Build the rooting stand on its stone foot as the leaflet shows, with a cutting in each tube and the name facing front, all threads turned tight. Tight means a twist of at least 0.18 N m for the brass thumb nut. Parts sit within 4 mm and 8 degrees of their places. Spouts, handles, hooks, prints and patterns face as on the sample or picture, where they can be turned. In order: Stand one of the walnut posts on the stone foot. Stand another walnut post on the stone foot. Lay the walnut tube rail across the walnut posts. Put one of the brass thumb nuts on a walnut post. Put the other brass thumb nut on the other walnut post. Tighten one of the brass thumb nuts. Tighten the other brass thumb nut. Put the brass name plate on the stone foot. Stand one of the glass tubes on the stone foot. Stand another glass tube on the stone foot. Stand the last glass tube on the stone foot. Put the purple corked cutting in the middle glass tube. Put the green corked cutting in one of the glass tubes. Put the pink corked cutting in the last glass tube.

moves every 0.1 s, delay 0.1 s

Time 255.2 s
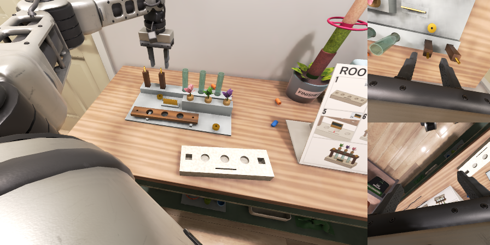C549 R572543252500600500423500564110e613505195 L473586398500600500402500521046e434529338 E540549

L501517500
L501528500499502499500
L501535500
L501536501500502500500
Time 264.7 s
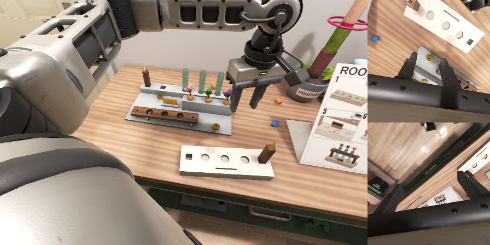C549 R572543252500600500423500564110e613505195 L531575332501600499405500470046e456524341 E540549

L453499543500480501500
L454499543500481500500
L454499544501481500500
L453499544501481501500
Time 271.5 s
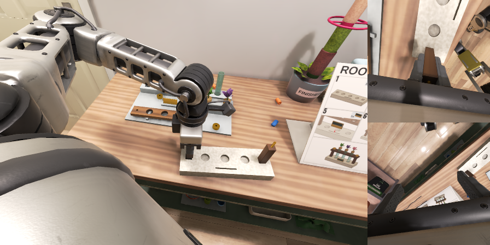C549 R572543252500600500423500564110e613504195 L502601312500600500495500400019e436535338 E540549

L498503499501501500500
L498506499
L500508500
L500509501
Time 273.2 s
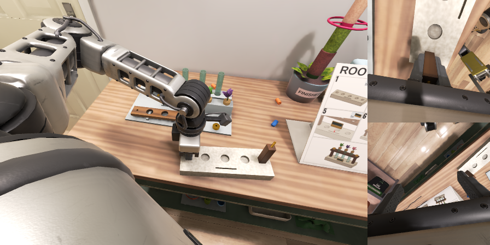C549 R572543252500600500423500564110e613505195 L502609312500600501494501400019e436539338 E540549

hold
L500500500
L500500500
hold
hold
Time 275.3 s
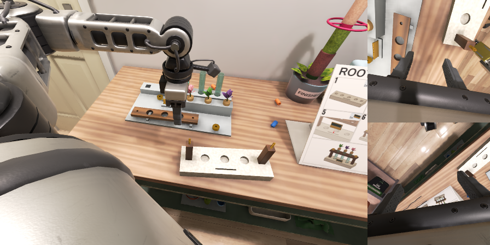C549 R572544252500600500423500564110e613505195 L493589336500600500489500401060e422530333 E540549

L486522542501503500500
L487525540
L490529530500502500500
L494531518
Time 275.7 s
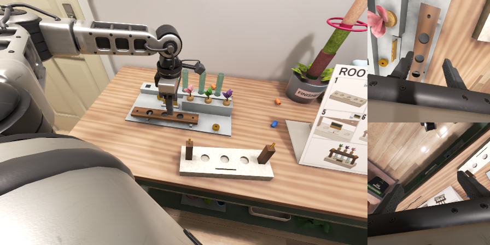C549 R572544252500600500423500564110e613505195 L487602355500600500485500401060e420533331 E540549

L498525508501501500500
L500517502
L501509500
hold
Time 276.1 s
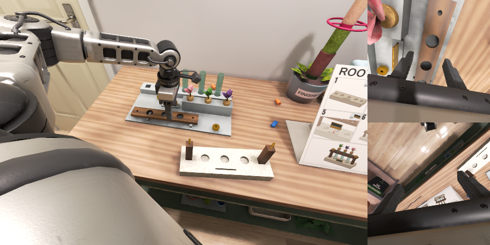C549 R572544252500600500423500564110e613505195 L486610357500600500484500401060e421535332 E540549

hold
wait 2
L500507500
L500514500
L500515499499500500500e503501502
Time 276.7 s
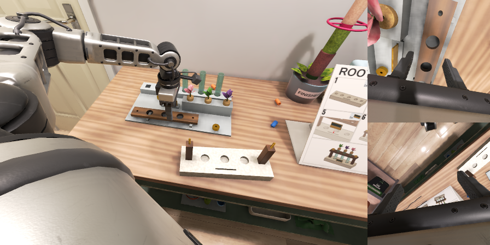C549 R572544252500600500423500564110e613505195 L486611357500600501484501401060e422536332 E540549

L500512499
L501507500
hold
hold
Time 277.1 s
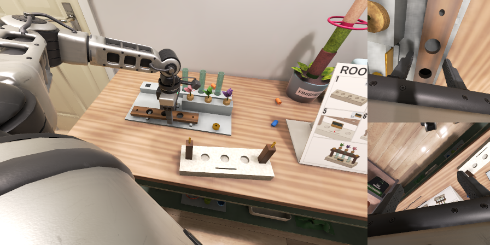C549 R572543252500600500423500564110e613504195 L486616357500600500484500401060e423536333 E540549

L500500500500500500481
hold
hold
L500500500500500500496
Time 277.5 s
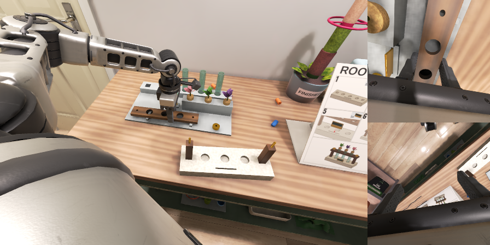C549 R572543252500600500423500564110e613504195 L486616357500600500484500401043e423536333 E540549

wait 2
L500493500
L501484499
L506472495
L513462488500499500500
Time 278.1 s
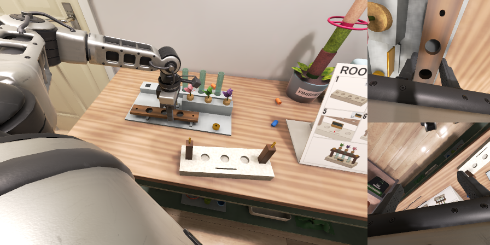C549 R572543252500600500423500564110e613505195 L487611357500600500484500401043e422534333 E540549

L524461477500498500500
L534466467500498500500
L539471463500498500500e530491513
L541474462500497500500
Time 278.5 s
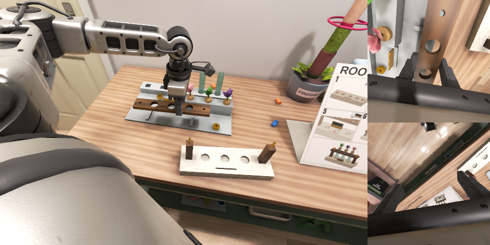C549 R572543252500600500423500564110e613505195 L497596347500600500486500401043e426532335 E540549

L541475461500497500500
L541476460499498500500
L542476461499498500500
L541477462500497500500
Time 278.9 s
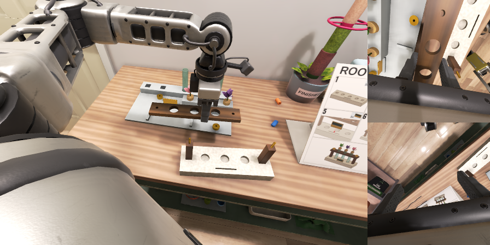C549 R572543252500600500423500564110e613505195 L517584328500600500490500400043e449528341 E540549

L539482463500497500500
L535491466500498500500e546492497
L526506476e531498497
L515519486500499499500
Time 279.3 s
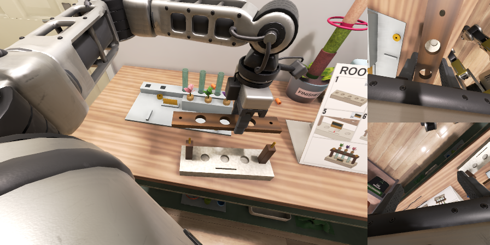C549 R572543252500600500423500564110e613505195 L532578314500600500494500400043e466525341 E540549

L506521494
L502516499
L500509500
hold
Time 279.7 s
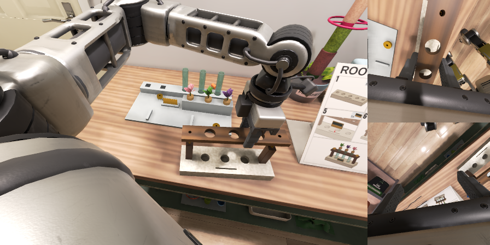C549 R572543252500600500423500564110e613504195 L537585310500600500495500400043e471528340 E540549

hold
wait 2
L500501500
L500502500
L500503500
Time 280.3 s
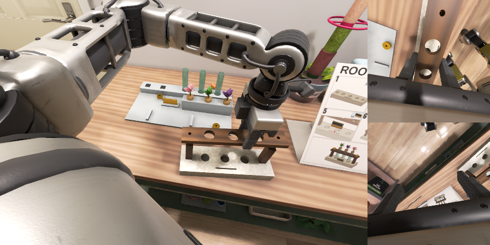C549 R572543252500600500423500564110e613504195 L536586310500600500495500400043e471528340 E540549

L501503500
L501503500499500501500
L500504500
L500505500500499500500
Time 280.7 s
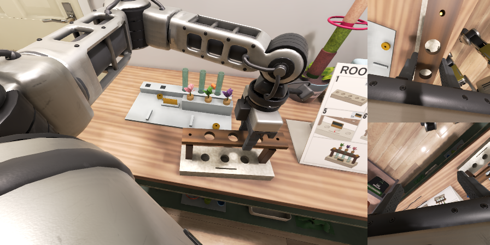C549 R572543252500600500423500564110e613504195 L537587310500600500495500400043e471529340 E540549

L500505500
L500505500
L500505500
L500505501
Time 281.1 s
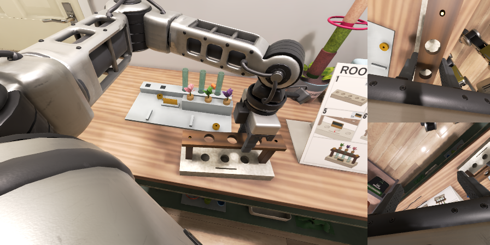C549 R572543252500600500423500564110e613504195 L537590310500600500496500400043e471530340 E540549

L500505500
L499505500
L500505500
L500505500
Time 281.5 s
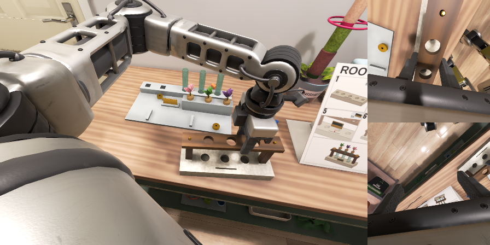C549 R572543252500600500423500564110e613504195 L537592310500600500496500400043e471532340 E540549

L500505500
L500503500
L500503500
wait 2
L500502500
L500501500500500500513
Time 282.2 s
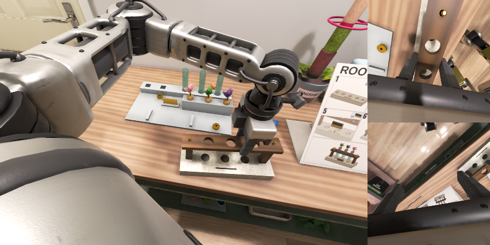C549 R572543252500600500423500564110e613504195 L537593310500600500496500400043e471532340 E540549

hold
hold
hold
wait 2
L500495500
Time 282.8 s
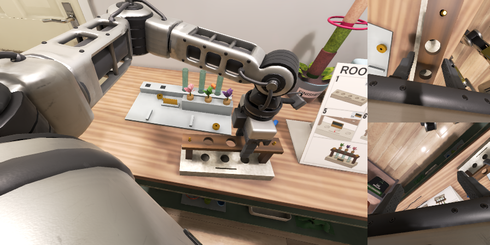C549 R572543252500600500423500564110e613504195 L537593310500600500496500400056e471532340 E540549

L500490500
L500486500
L500482501500500500488
L499474503500499500500
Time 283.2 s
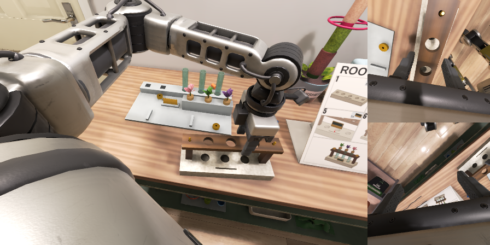C549 R572543252500600500423500564110e613504195 L537590310500600500496500400056e471530340 E540549

L498470506500497500500
L496482515500494500500
L494498524500491500500
L492514531500489500500
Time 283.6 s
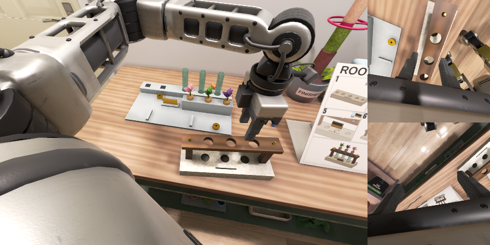C549 R572543252500600500423500564110e613504195 L536579314500600500501500400044e468526341 E540549

L491525535500489500500
L490529537500489501500
L490530537500489500500
L490531537500490500500
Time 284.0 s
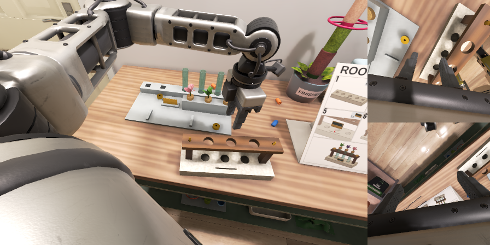C549 R572543252500600500423500564110e613504195 L532588329500600500518500402044e461530341 E540549

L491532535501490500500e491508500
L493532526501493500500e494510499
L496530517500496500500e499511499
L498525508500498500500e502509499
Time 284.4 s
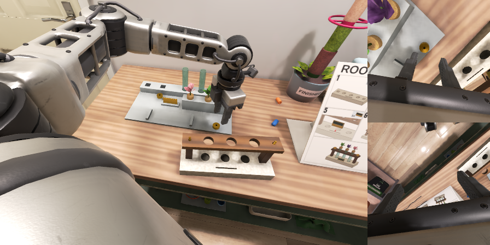C549 R572542252500600500423500564110e613504195 L528602343500600500531500405044e457535341 E540549

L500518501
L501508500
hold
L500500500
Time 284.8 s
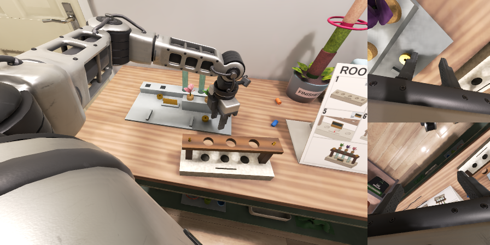C549 R572543252500600500423500564110e613504195 L527611345500600500533500406044e458539341 E540549

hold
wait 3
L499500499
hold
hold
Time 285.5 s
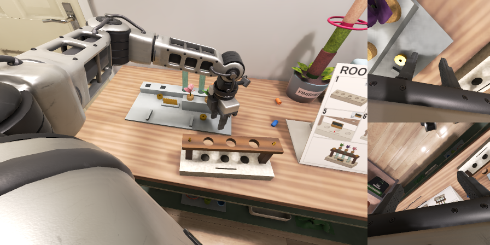C549 R572543252500600500423500564110e613505195 L527611345500600500533500406044e457539341 E540549

hold
L498498503501496497496
L495496506503491493500
L492494511506484487500
L489492516509478483500
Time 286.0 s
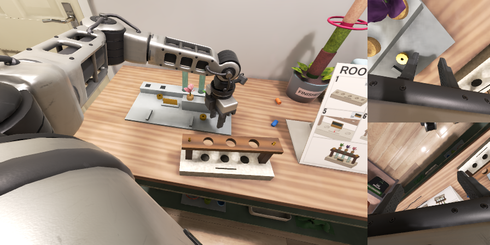C549 R572543252500600500423500564110e613505195 L526610347507600504542500409040e449538340 E540549

L485490520511475483500
L483489520512476484500
L485495517510482488500
L489503512506489493500
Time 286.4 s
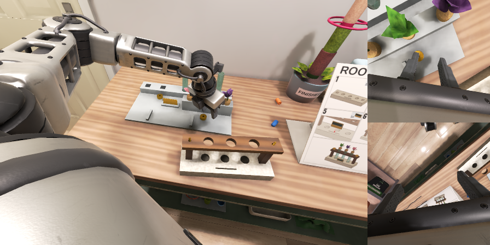C549 R572543252500600500423500564110e613505195 L519605355526593527571500430040e433538337 E540549

L494511506503494497500
L498513502
L500509500
hold
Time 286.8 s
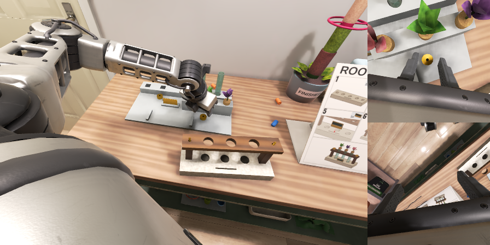C549 R572543252500600500423500564110e613505195 L517610358528590532576499435040e432540336 E540549

hold
hold
L500508500500500501500
L500515500
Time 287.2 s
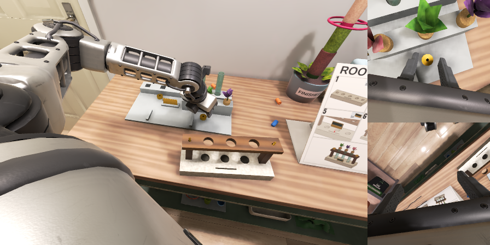C549 R572543252500600500423500564110e613505195 L517610358528590532576500435040e432540336 E540549

L500516500
L500513500500501500500
hold
L500502500
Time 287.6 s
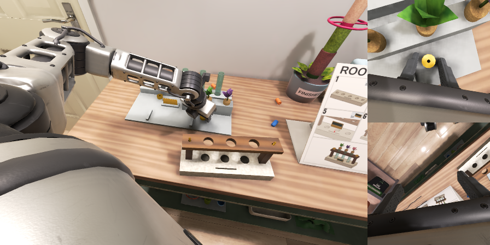C549 R572543252500600500423500564110e613504195 L516617358527591532576500435040e434543336 E540549

L500500500
L500500500500500500482
hold
hold
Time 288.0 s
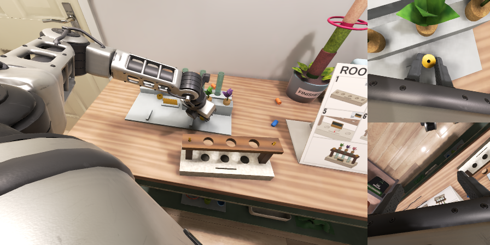C549 R572543252500600500423500564110e613505195 L517617358527591532576500435026e434543336 E540549

hold
L500500500500500500495
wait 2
L500494500
L501486499
L504474495
L509464489500501500500e503486503
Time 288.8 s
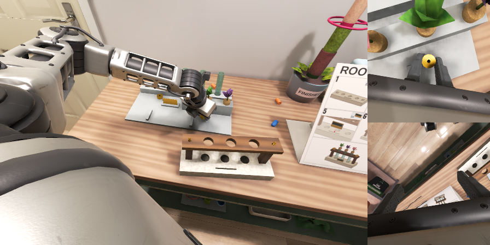C549 R572543252500600500423500564110e613505195 L517614357527591532576500435026e433542336 E540549

L519462478e513486506
L528464468500502500500
L532467462500503500500
L534470460499503500500
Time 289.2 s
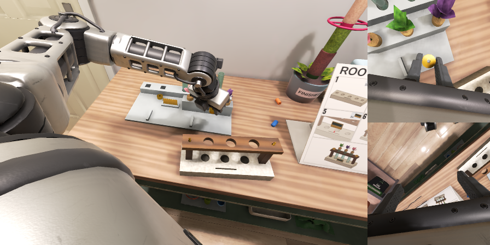C549 R572543252500600500423500564110e613505195 L525598348528591532574500433026e438537339 E540549

L535472460499503500500
L535473459500503500500e548490503
L534473459500503500500e549485500
L534474460500503500500
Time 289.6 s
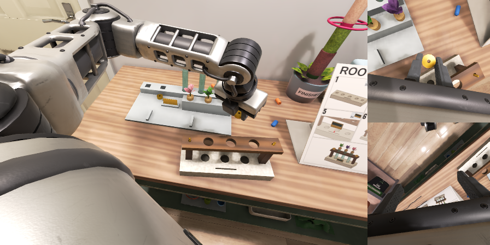C549 R572543252500600500423500564110e613505195 L542584328530591530571500429026e463532341 E540549

L532480462500503500500
L528489466500503500500
L520504476
L512517487500502499500
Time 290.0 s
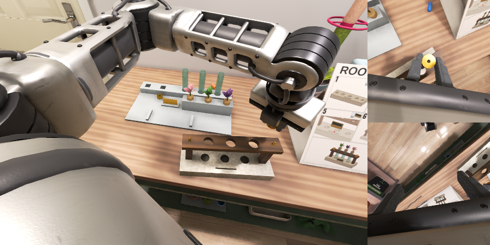C549 R572543252500600500423500564110e613505195 L554577314530591529568501427026e478529339 E540549

L505521494
L501517499
L500509500
hold
